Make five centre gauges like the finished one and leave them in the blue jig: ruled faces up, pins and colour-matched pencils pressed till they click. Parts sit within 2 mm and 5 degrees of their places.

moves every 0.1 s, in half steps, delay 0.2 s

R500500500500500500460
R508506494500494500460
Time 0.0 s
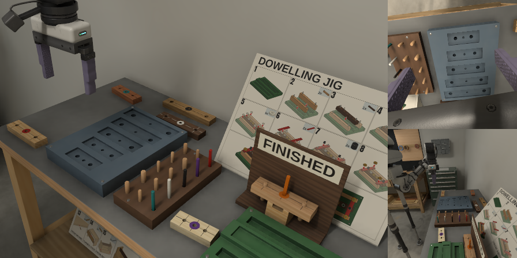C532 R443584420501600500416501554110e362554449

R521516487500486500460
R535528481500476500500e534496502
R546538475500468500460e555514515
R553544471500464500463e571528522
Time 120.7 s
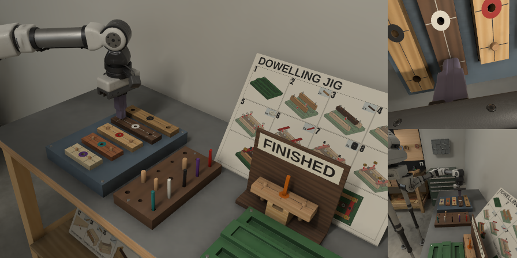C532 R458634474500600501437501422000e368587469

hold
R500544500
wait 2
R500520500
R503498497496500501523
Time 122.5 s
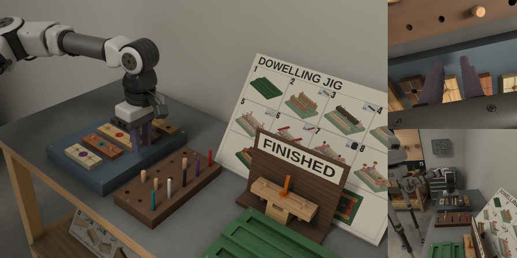C532 R479631427500600500437500422023e399579468

R536500420
R528502440
R517504466
R505504486
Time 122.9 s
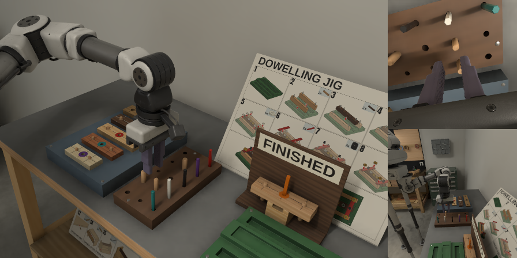C532 R487631410500600500437500422023e415577464

hold
hold
hold
hold
R500512500
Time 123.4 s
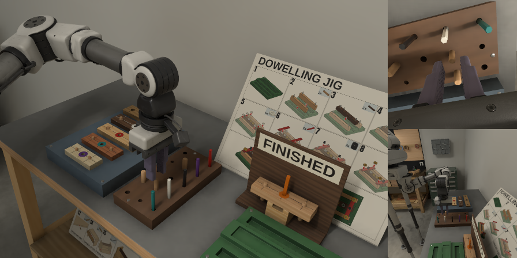C532 R488631408500600500437500422023e416577463

R500524500
R500526500
R500520500
R500512500
hold
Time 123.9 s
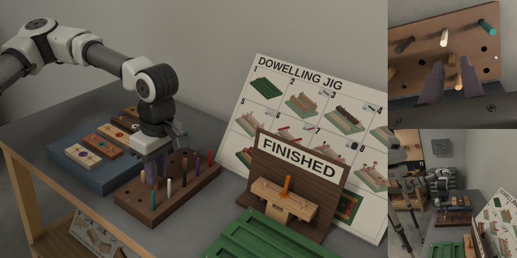C532 R488635408500600500437500422023e416579464

hold
R500500500500500500477
hold
hold
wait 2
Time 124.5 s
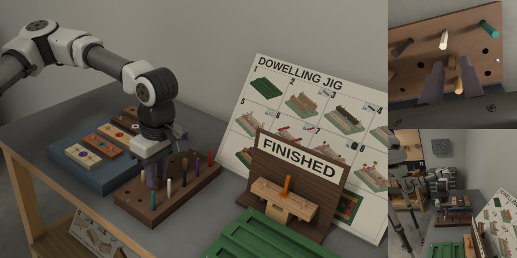C532 R488636408500600500437500422023e416579464

hold
hold
hold
R500492500
R500482500
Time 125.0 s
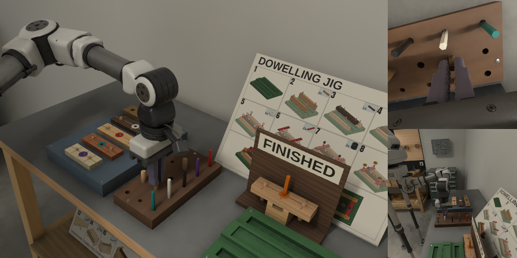C532 R488636408500600500437500422008e416579464

R500470500
R500462506
R496468533
R489480562
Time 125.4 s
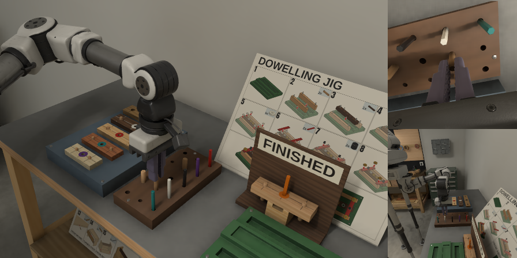C532 R488631409500600500437500422008e416577463

R485486589
R484486602
R481486608
R481488608
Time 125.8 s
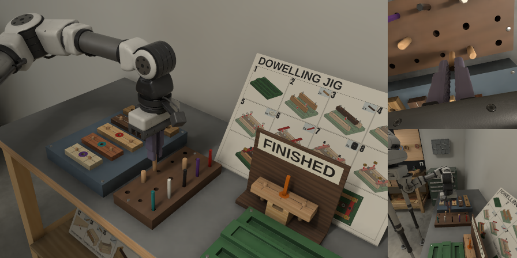C532 R485627425500600499437500422008e405577467

R484488605
R486488598
R487494582
R489502562
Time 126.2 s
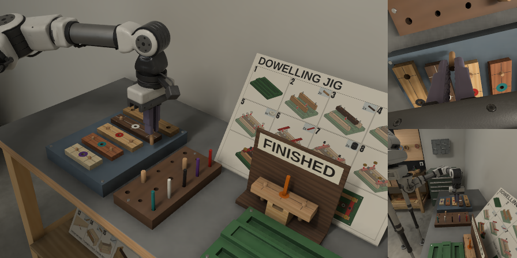C532 R482624447500600500437500422008e395578469

R495506534
R497506514
hold
hold
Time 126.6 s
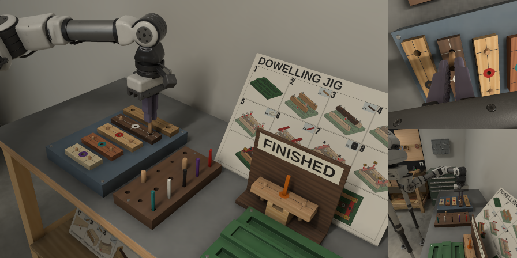C532 R480625456500600500437500422008e391579469

R501500499
hold
hold
hold
R500504500e500512503
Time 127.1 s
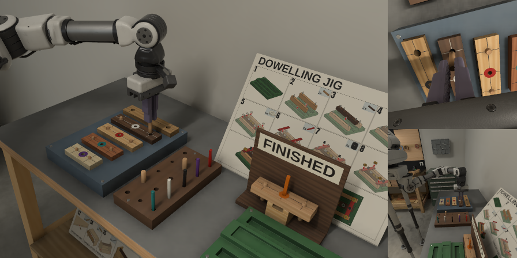C532 R480625456500600500437500422008e392579469

R501508499e503512503
R500512497
R500516497
R500522500
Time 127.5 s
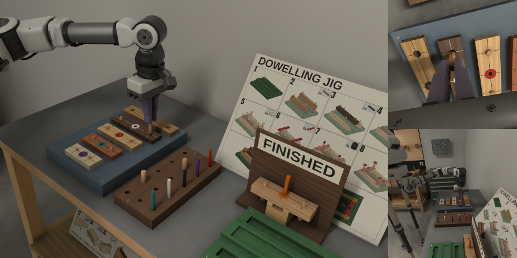C532 R480626456500600500437500422008e392581470

R500528500
R500532500
R500530500
R500526500
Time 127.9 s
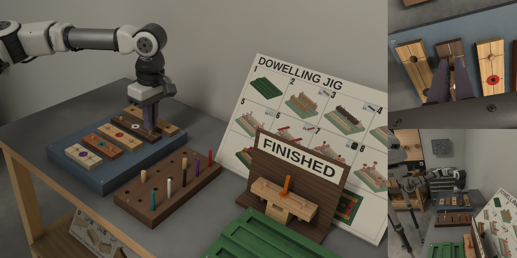C532 R480632456500600500437500422008e392584470

R500518500500500500510
R500510500500500500508
hold
hold
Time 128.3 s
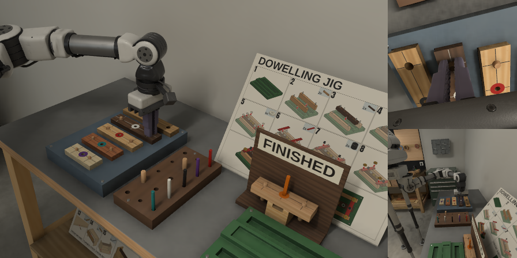C532 R480636456500600500437500422012e391586470

R500498500
R500490500
R501482499
R501484499
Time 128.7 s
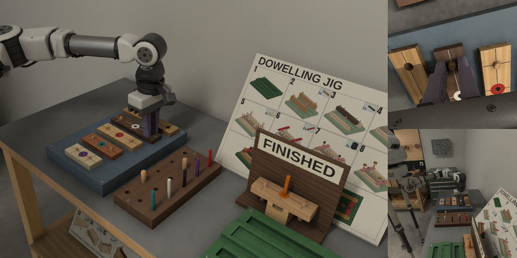C532 R480635456500600500437500422016e391585470

R500492500
hold
hold
R500500500500500500484
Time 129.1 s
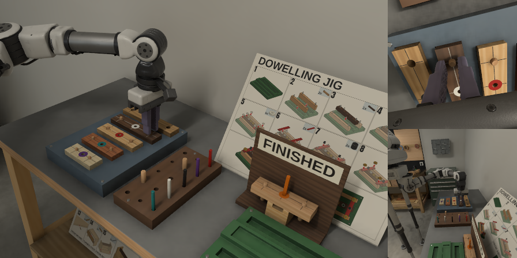C532 R480633456500600500437500422016e392584470

hold
hold
hold
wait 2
R500504500
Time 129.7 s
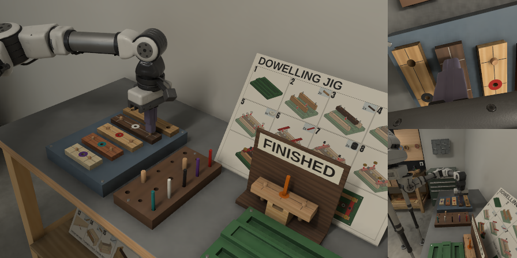C532 R480633456500600500437500422000e392584470

R500512500
R500520500
R500526500
R500534500
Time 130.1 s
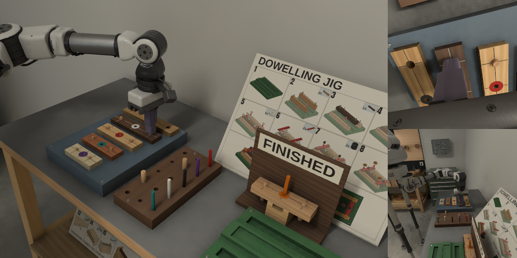C532 R480634456500600500437500422000e391585470

R500540500
R500544500
hold
hold
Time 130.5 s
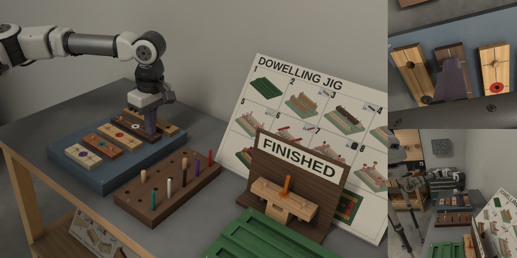C532 R480634455501600501437502422000e391585470

R500520500
R503500497497500503525
R517488480
R536482457
R554484436
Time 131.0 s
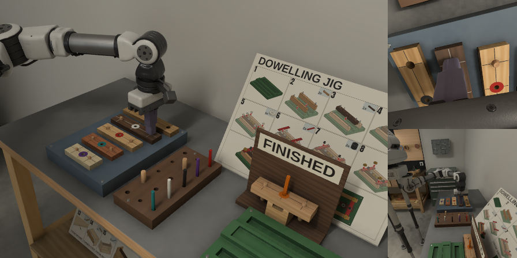C532 R481634455500600500437500422000e393584470

R564490423
R568494419
R566494421
R554498433
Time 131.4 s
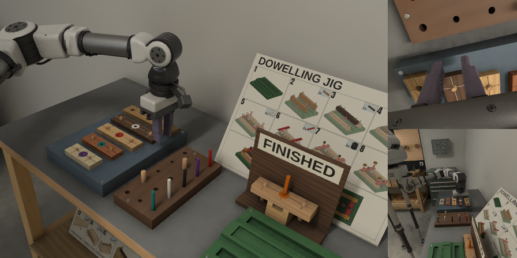C532 R492631441500600500437500422025e409581467

R542502449
R524504470
R511502489
hold
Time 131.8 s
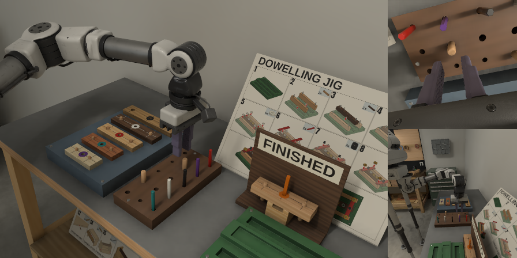C532 R503631428500600500437500422025e420580463

hold
R500502500
hold
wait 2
R500510500
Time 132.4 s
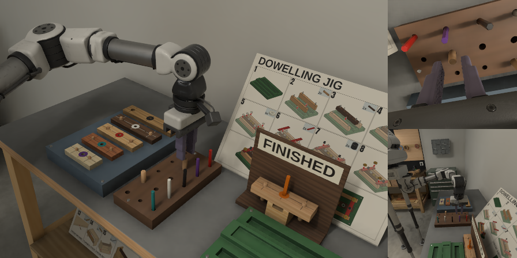C532 R504631428500600500437500422025e420581462

R500522500
R500526500
R500522500
R500512500
hold
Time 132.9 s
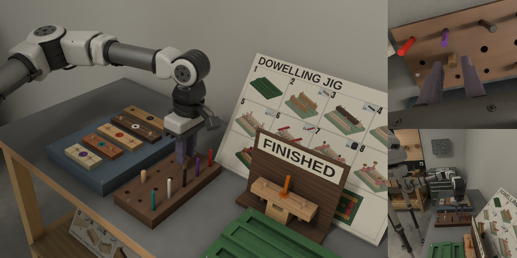C532 R504635428500600500437500422025e420583463

hold
R500500500500500500475
hold
hold
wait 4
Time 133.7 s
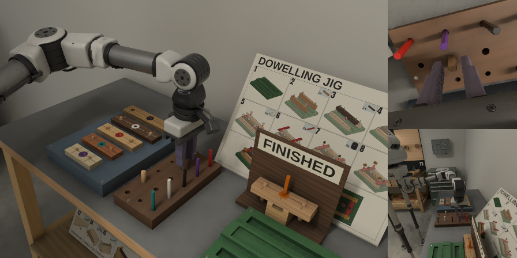C532 R504636428500600500437500422022e420583463

hold
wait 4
R500492500
R500482500
R500468500
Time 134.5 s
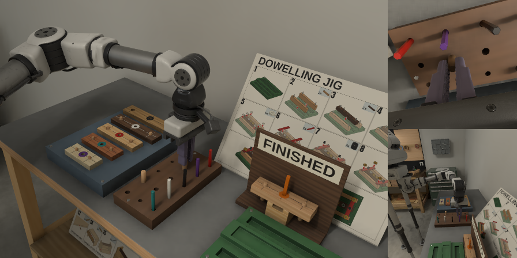C532 R504636428500600500437500422010e420583463

R497458503
R487454519
R476454538
R458468563e449496518
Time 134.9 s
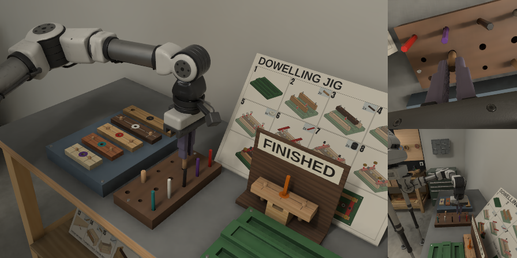C532 R503629428500600500437500422010e419579463

R446484581
R437496593
R436496597
R437498595
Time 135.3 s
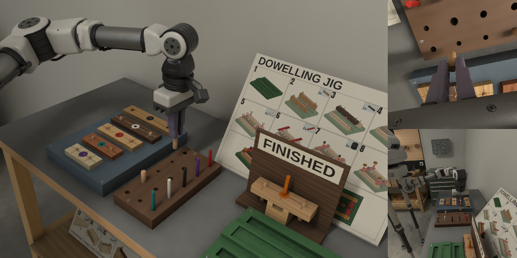C532 R494623442500600500437500422010e406579467

R437498595
R437498595
R436498597
R439498594e436482496
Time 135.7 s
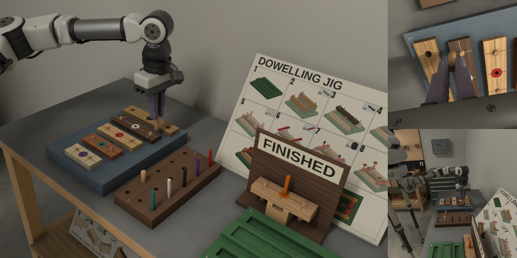C532 R481623462500600500437500422010e390580469

R442500588e445478494
R450504574
R464512557
R481512531
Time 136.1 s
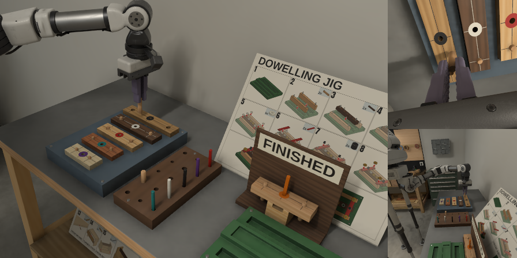C532 R468622482500600500437500422010e379578469

R493508510
hold
hold
hold
